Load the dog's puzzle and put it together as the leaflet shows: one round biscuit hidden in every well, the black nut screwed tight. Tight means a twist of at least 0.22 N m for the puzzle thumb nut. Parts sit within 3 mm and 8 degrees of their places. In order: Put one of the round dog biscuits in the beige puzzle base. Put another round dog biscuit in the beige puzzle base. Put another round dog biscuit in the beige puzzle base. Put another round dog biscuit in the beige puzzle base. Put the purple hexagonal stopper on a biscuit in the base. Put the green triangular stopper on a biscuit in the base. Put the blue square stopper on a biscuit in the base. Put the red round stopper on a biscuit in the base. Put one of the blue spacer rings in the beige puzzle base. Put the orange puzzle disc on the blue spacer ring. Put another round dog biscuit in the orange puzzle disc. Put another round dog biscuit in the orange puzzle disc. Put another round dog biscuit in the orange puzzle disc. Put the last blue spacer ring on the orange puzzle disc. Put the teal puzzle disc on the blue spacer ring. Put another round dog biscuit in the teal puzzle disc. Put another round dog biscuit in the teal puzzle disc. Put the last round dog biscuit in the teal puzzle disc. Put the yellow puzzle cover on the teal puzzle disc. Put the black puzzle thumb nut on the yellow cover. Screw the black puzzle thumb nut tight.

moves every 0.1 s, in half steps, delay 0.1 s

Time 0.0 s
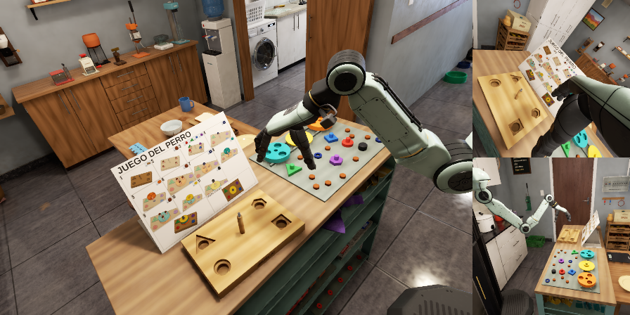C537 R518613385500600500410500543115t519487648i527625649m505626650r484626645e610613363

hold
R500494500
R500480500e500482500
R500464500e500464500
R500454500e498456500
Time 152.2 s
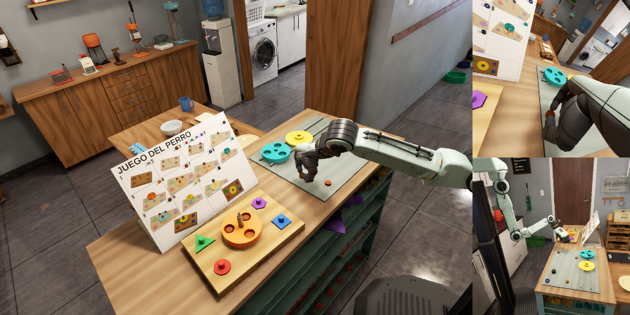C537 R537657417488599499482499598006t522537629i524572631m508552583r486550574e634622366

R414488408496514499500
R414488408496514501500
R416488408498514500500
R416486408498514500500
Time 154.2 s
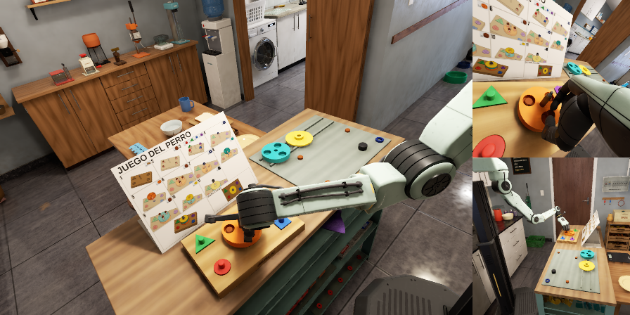C537 R489657366488599501512500599006t522537629i524572631m508552583r486550574e581601352

R500520500
R500508500
Rt500502499
Rt500501500i500499500
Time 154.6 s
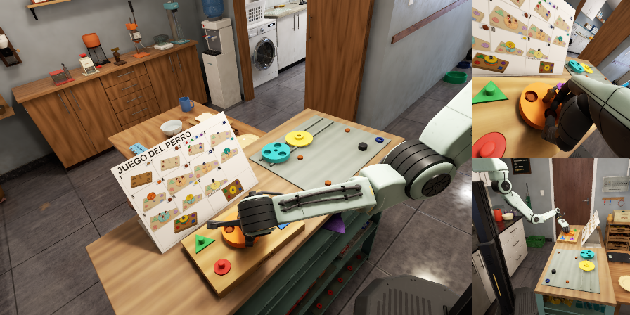C537 R489662366488599501512500599006t522537629i524572631m508552583r486550574e581602352

Rt500499500i500501500
hold
Rt500498500i500502500
Rt500496500i499506500m500500503r500499503
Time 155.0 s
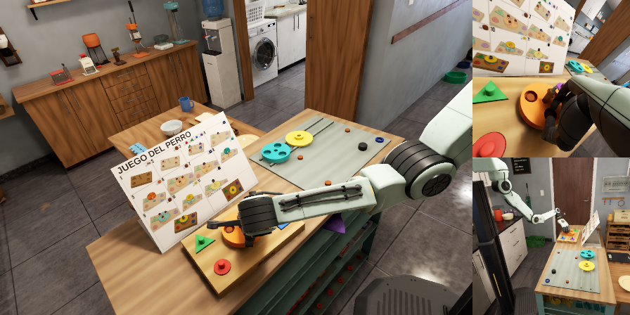C537 R489662366488599501512500599007t522536629i524572631m508552583r486550574e581602352

Rt500496500i499507500m500500505r500499504
Rt500498500m500500505r500499504
Rm500500503r500500503
Rt500501500m500500502r500500502
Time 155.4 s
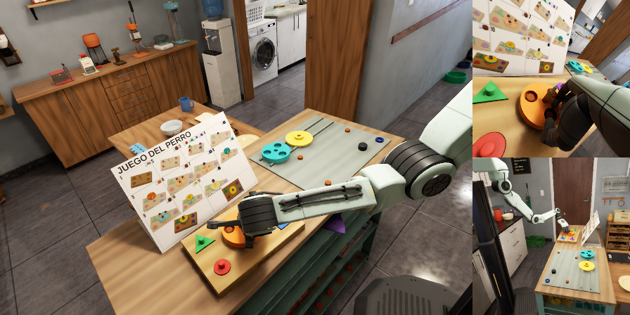C537 R489662366488599501512500599015t522532629i523580631m508552588r486548578e581602352

hold
hold
R505490509
R513478521t500498500i500502500
R527478541500498500500t500495500i499505499
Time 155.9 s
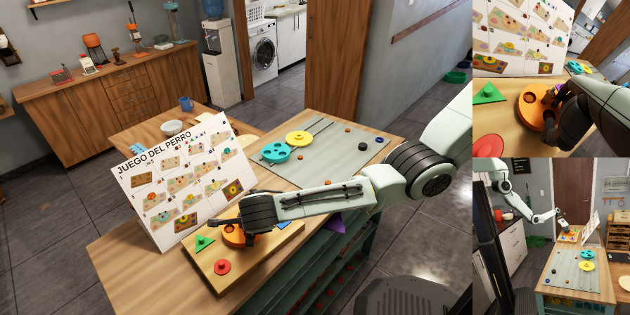C537 R490660368488599501512500599014t522533629i523580631m508552589r486549579e582602352

R544486561500496500500t500494500i499506499
R559494581500494500500
R571500596502492500500i500502500
R577504599502492500500t500499500
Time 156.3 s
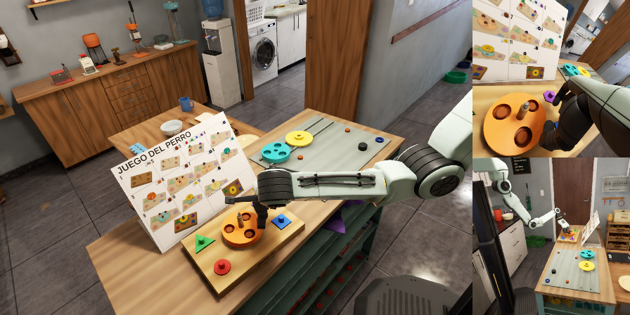C537 R501657382488599501508500600023t522527628i522586630m508552589r486549579e592609358

R579506599502494500500
R581506597502494500500
R582506592502492500500
R584506590504492499500
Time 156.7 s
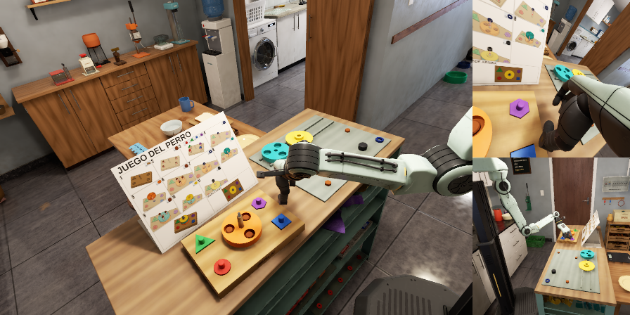C537 R518658403488599500502500600024t522526628i523586630m508552589r486549579e611618366

R588506588504494499500
R590506585502494500500
R591504583502494500500
R593504581504494499500
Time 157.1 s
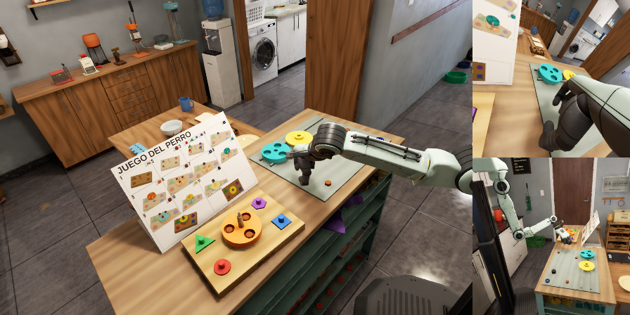C537 R538659422488599500496499600024t522526628i523586630m508552589r486549579e629622368

R595506579504492499500
R592506575504492499500
R591506569504494501500
R589504563502494500500
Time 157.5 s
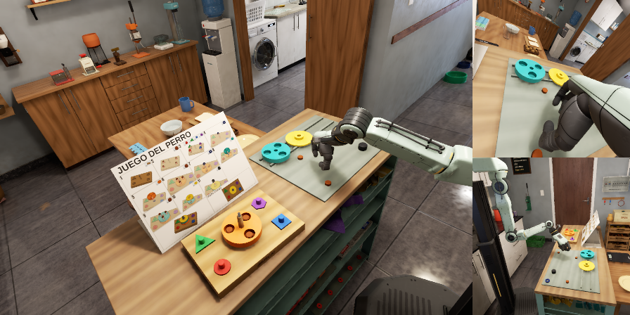C537 R558660439487599501490498599024t522526628i523586630m508552589r486549579e642622364

R586504560502494500500
R584504558504496499500
R585506554504496499500
R585506552502494500500
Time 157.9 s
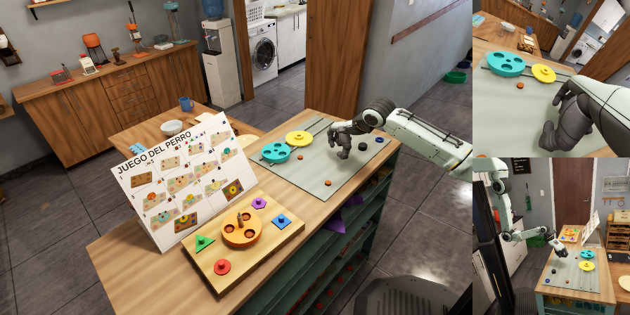C537 R578661452487599501485497599024t522526628i523586630m508552589r486549579e647622358

R585506550502494500500
R585504548502496500500
R589504547502496498500
R591504547502496498500
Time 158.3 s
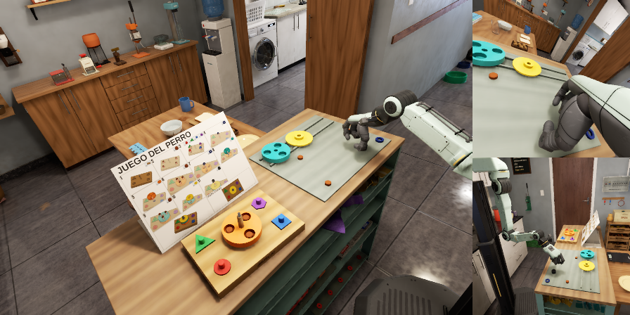C537 R597662463486599501481497598024t522526628i523586630m508552589r486549579e646622354

R592504545502494498500
R596504544502494500500
R598504544502494500500
R587506535502496498500
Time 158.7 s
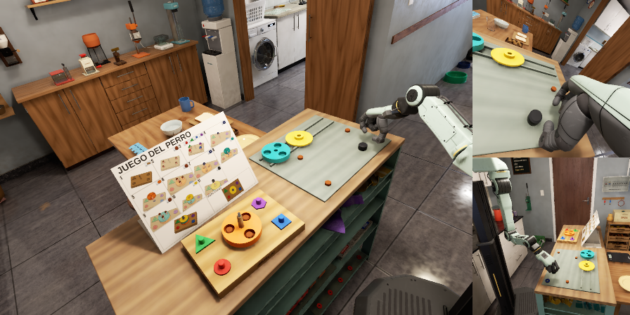C537 R615663471486599501477496597024t522526628i523586630m508552589r486549579e642622358

R570508527502496498500
R546510516
R525510509
R510508503
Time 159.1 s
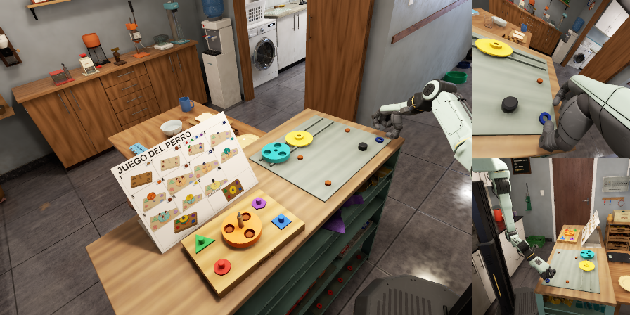C537 R631665478486599501473495596024t522526628i523586630m508552589r486549579e642622364

hold
hold
hold
R493512507t500503500i500497500
R487524512t500502500i500499500
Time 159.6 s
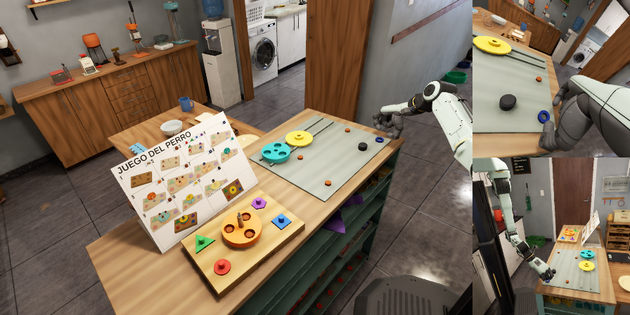C537 R632666478486599502474495596024t522526628i523586630m508552589r486549579e642622365

R489534509t500504499i500497499m500500497r500500498
R496538502t500501500i500499500m500501500r500500501
R500532500i500499500m500500501r500500501
R500520500i500500501
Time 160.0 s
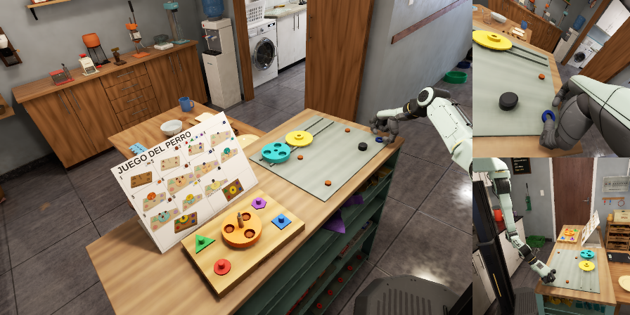C537 R630671480487599501473495596020t522529628i523584629m508552588r486549578e642622366

Ri500499500
R500502500
Rt500501500i500499500
Rt500505501i500496501
hold
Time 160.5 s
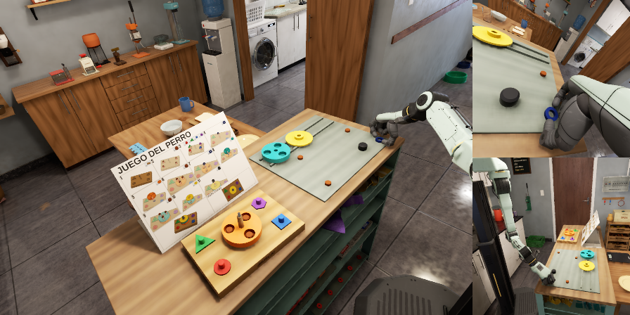C537 R630675480487599501474495596019t522530628i523582630m508552589r486549580e642622365

Ri500495500
Ri501495500
Rt500499499i500498499
Rt500501498i500497498m500500498r500500498
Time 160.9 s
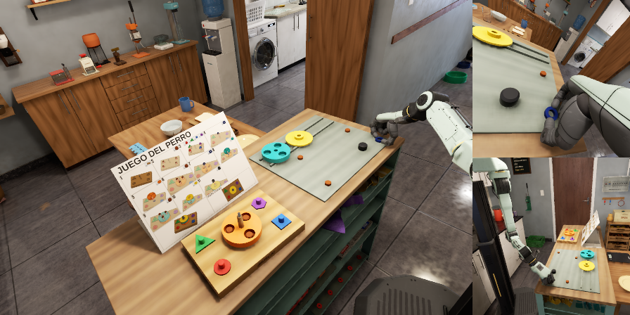C537 R630675479487599501474495596013t522533629i523578631m508552589r486549580e642622365

Rt501504498i501496497m500499496r500500496
hold
Rt500505499i501494498m500500496r500500496
Rm500500496r500500497
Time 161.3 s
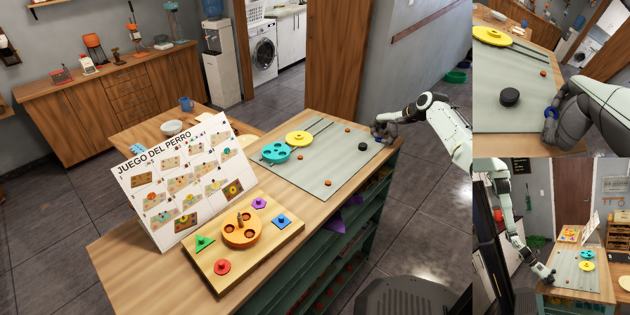C537 R630675480487599502474495596012t523534628i523578630m508551586r486549576e642622365

Rt500502500i501495499m500500496r500500497
Rt500503499m500500496r500501497
R500500500t500504499i501494498m500500496r500501497
R498486498m500500496r500501497
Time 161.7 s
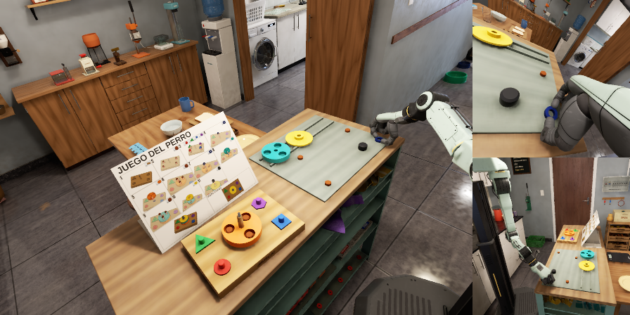C537 R630675480487599502474495596012t523534628i524578631m508552580r486549572e642622365

R489470495t500503499m500501497r500501497
R468460484500496500500t499502499i500496499r500501498
R446458471500492500500t499501499i500497499m500501501r500501500
R420462456500490500500m500501502r500500502
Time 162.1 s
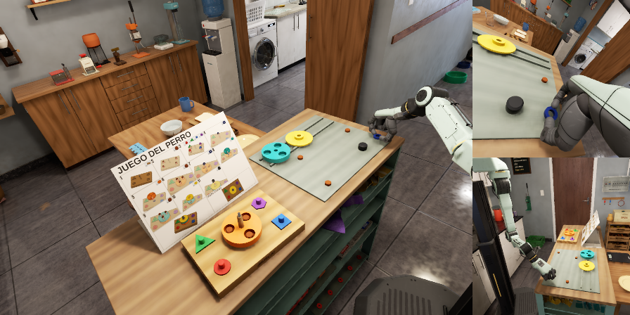C537 R625668477487599502472495596012t523534629i523578631m508553577r486551568e642622364

R400470446500488500500t500502499i501496498
R391478439498486500500i501495498r499500500
R391480439498484502500t500503499m500500499r500501498
R391482437500484502500t500504498i501494497m500500498
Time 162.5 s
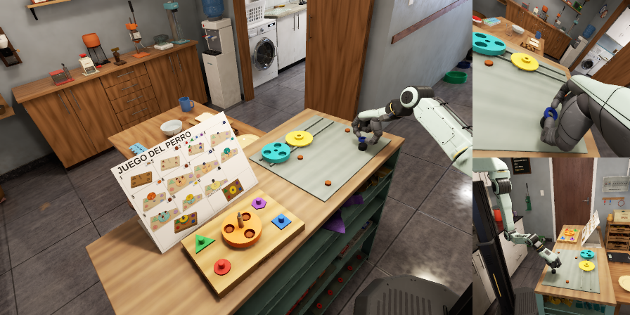C537 R604662465488599500463495593013t523534629i523577631m508554578r486551570e643622357

R393482437500486502500
R395484435498486502500r500500499
R395482433498484502500
R392482431498484502500m500501499
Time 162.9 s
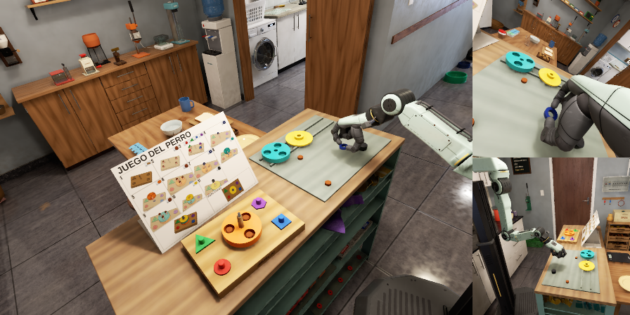C537 R580658451488599499453495588013t523534629i523577631m508554577r486551568e647622354

R394482431498484502500
R396484431498484502500
R396482429498484502500
R398482426498486502500
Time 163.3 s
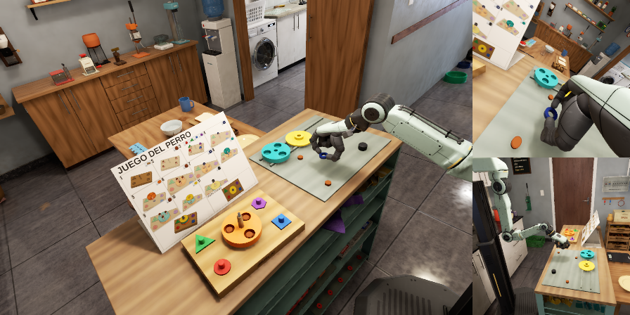C537 R558654436488599498443495582013t523534629i523577631m508555576r486551568e647622359

R400482426498486502500
R400482426498484502500
R400482424498484502500
R401484422498484502500
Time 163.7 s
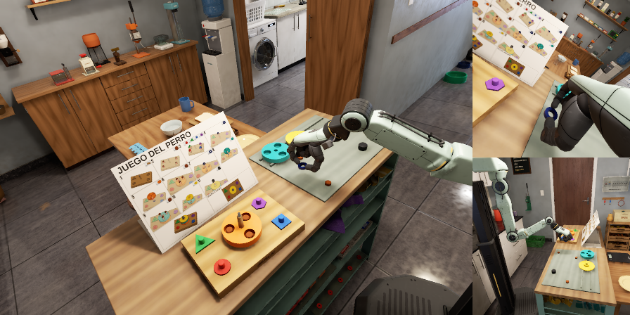C537 R538651422488599497436495577013t523534629i523577631m508555576r486551568e640622365

R401484420498484500500
R403482420498486500500
R405480417498486502500
R407482417498484502500
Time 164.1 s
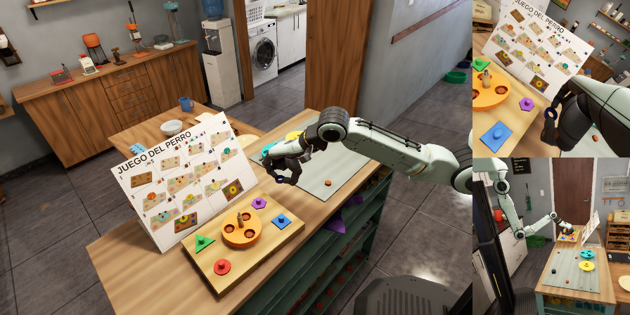C537 R514646402488599495427495568013t523534629i523577631m508555576r486551568e626621368

R407482417498484500500
R411484419498486500500
R415486420498486502500
R429494432498488502500
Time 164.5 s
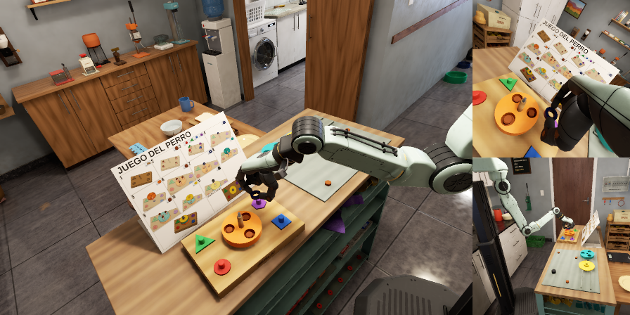C537 R494643384489599494420495560013t523534629i523577631m508555576r486551568e610617367

R447504448500492502500
R468512468500494502500
R484514486
R496510497
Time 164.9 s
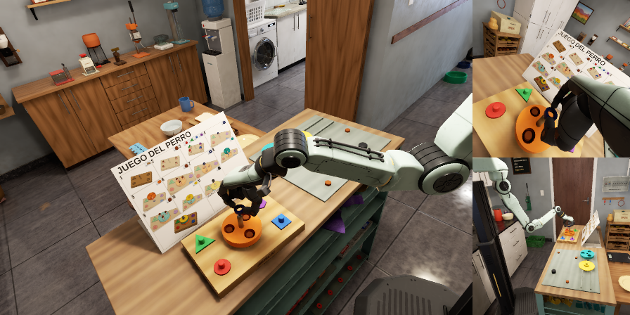C537 R484644374489599493417495555013t523534629i523577631m508555576r486551568e601614364

hold
hold
hold
R500502500
R500506502
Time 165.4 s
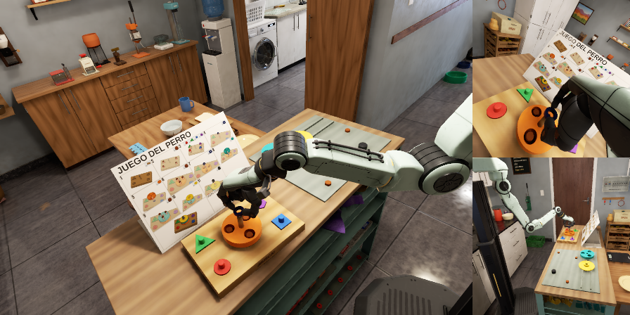C537 R484645374489599493417494555013t523534629i523577631m508555576r486551568e601614364

R500510502
R500512500
R500512500
R500512500
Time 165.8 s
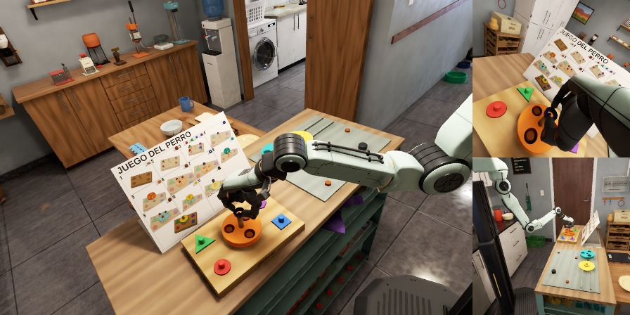C537 R484647374489599493417494555013t523534629i523577631m508555576r486551568e601614364

R500512500
R500510500
R500510500
R500510500
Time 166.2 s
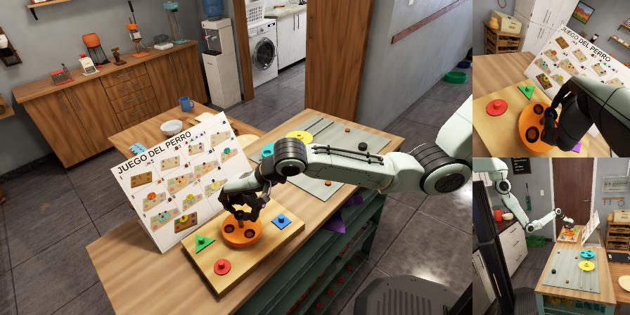C537 R484650374489599493417494555013t523534629i523577631m508555576r486551568e602614364

R502512500
R500512500
R500510500
hold
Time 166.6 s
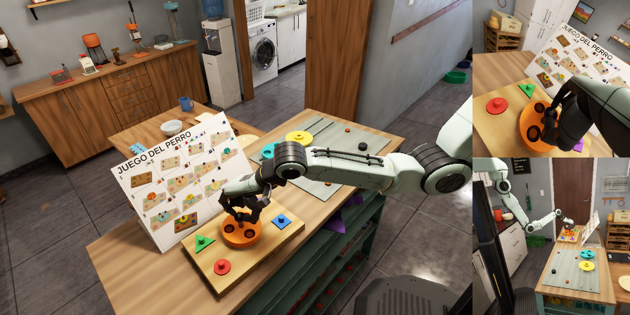C537 R483652374489599493417494555013t523534629i523578631m508555576r486551568e602614364

hold
hold
R500508500
R500520500
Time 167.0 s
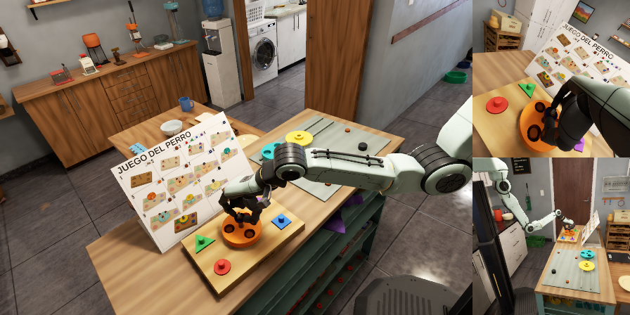C537 R483653374489599493417494555013t523534629i523578631m508555576r486551568e602614364

R502530500
R500534500
R500526500
R500516500i501495498
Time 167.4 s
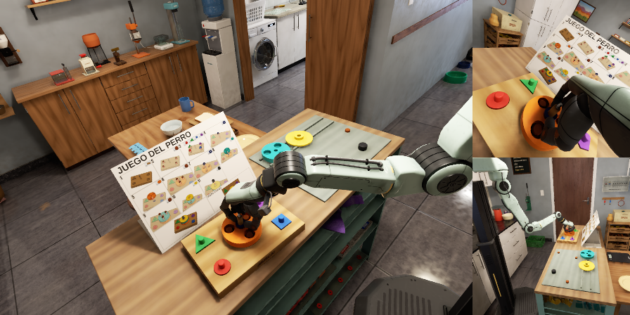C537 R483659374489599493417495555013t523534629i523577631m508555576r486551568e603615364

R500508500t500501500i500498500
Rt500499500i500501500
hold
Rt500499500i500502500
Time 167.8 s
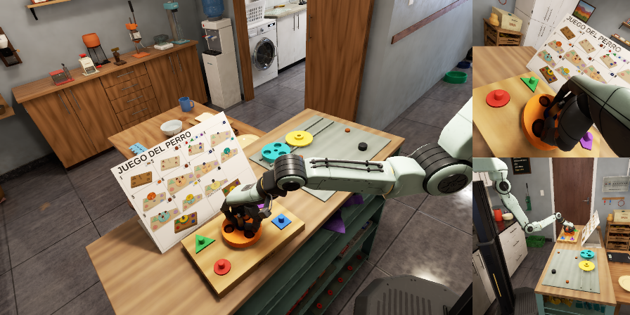C537 R483661374489599493417494555014t523533628i523578631m508555576r486551568e603615364

Rt500498500
Rt500496500i499504500m500500501r500499501
Rt500494501i499506500m500499506r500498506
Rt500496500m500498509r500497508
Rm500498509r500498508
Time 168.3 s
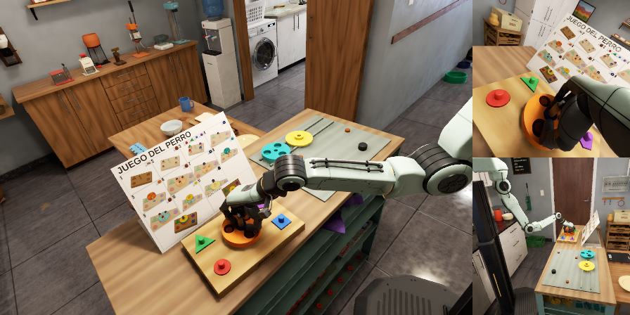C537 R483661374489599493417494555022t522528629i523584631m508553580r486549572e603615364

Rm500500507r500500506
Rm500500504
Rr500500502
Rm500500501
hold
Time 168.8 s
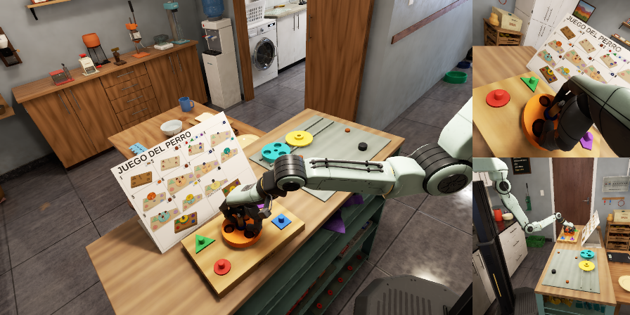C537 R483661374489599493417494555023t522527628i522585631m508552589r486548579e603615364

hold
R500486500
R502472502t500499500i500502499
R512462517500502498500t499495501i499505500
R525462537t496492507i498508506
